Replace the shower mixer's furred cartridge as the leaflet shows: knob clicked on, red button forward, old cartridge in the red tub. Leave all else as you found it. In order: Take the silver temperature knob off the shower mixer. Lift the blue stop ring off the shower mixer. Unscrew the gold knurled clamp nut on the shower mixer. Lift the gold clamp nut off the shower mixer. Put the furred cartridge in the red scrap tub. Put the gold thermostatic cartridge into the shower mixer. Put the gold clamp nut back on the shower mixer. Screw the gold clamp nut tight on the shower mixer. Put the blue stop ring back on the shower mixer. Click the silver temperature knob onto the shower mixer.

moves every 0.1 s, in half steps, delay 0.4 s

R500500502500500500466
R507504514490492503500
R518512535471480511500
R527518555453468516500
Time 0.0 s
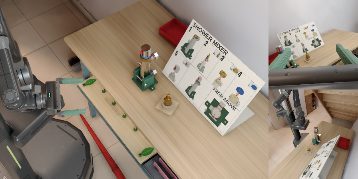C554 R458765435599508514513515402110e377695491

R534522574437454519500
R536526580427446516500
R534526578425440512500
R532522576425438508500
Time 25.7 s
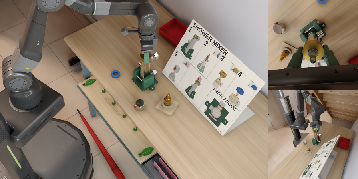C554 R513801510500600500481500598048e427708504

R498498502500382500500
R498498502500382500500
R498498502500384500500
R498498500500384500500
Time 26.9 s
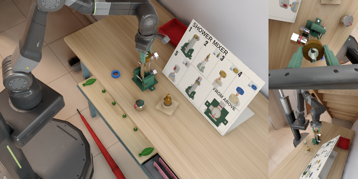C554 R513800510500600500458500409048e427708504

hold
hold
hold
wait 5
R496498502500550500500
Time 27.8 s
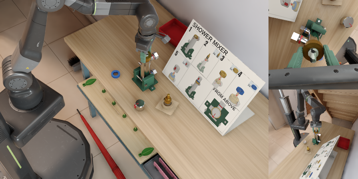C554 R513800510500600500460500408055e427708504

R496498502500600500500
R496500500500614500500
R498500500500616500500
R498498500500616500500
R498498500500616500500
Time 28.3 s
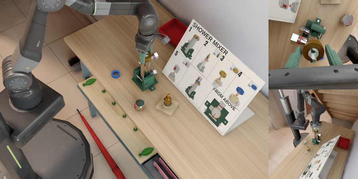C554 R513800510500600500446500416058e427708504

R496498500500616500500
R496498500500616500500
R498498500500616500500
R498498500500616500500
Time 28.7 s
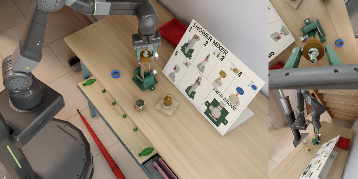C554 R513801510500600500401500489058e427708504

R498498500500616500500
R496498500500616500500
R498498500500616500500
R498498500500616500500
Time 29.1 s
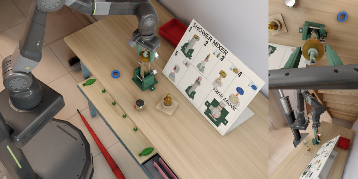C554 R513800510500600500429500571058e427708504

R498500500500616500500
R496498500500618500500
R496498500500618498500
R498498500500616498500
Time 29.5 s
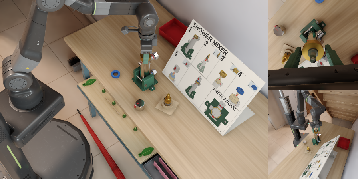C554 R513800510500600500511500599058e427708504

R498498500502616500500
R498498500502616500500
R498498500500616500500
R496498500500608500500
